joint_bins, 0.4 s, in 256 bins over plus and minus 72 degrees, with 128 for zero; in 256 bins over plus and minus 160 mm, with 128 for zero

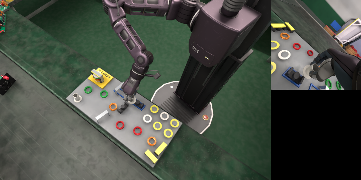R joints 102 44 -122 132 -140 64 -87, 440 -93 863, 0 0 -100, 98 20 0, 18, tips 12 23 104, 20 53 105, 5 55 105, -8 35 47, -18 35 43. Torso joints 601. Base. Camera 675 208 1617, -31 -37 -87, -76 65 0

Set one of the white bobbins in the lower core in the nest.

121 124 128 133 119 135 136 10 128 128 128 128 128 128 128 128 128 128 128 128 128 128 128 128 128 128 128
